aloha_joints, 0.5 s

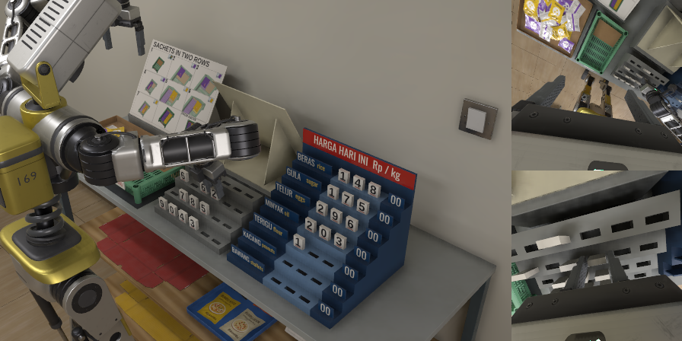R joints 92 33 -115 111 66 -65 85, 434 -111 108, 26 1 -96, 1 -100 0, 37. L joints 133 45 -100 93 -58 109 -112, 403 220 469, 0 0 -100, 30 -95 0, 110. Torso joints 471. Base. Camera -445 -1208 1043, 59 61 -53, 71 -70 -2
[2.320, 0.779, -1.750, 1.615, -1.017, 1.895, -1.959, 1.00, 1.598, 0.572, -2.005, 1.930, 1.151, -1.130, 1.490, 0.33, 0.471, 0.000, 0.000, 0.000]

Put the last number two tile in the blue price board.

[2.320, 0.779, -1.750, 1.615, -1.017, 1.895, -1.959, 1.00, 1.598, 0.571, -2.004, 1.930, 1.151, -1.131, 1.490, 0.17, 0.471, 0.000, 0.000, 0.000]
